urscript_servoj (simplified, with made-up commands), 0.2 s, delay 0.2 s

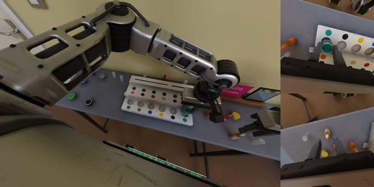R joints 115 86 -125 130 85 -81 40, 306 -333 85, 0 0 -100, -8 100 0, 35. L joints 93 -9 -105 86 -86 75 -82, 340 -123 64, 0 0 -100, -8 100 0, 32. Torso joints 421. Base. Head 18 55. Camera 109 22 443, 54 18 -82, 31 -95 0
right: servoj([2.0014, 1.5006, -2.1796, 2.2745, 1.4794, -1.4120, 0.6932])
right: rq_move(174)
left: servoj([1.6230, -0.1554, -1.8266, 1.5043, -1.4977, 1.3115, -1.4227])
left: rq_move(182)
set_torso([0.421])
set_base([0.000, 0.000, 0.0000])
set_head([0.3128, 0.9616])

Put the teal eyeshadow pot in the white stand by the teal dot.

right: servoj([2.0013, 1.5011, -2.1797, 2.2740, 1.4799, -1.4112, 0.6923])
left: servoj([1.5958, -0.1708, -1.8499, 1.4781, -1.5215, 1.2880, -1.4277])
left: rq_move(193)
set_base([0.000, 0.000, 0.0003])
set_head([0.3103, 0.9588])
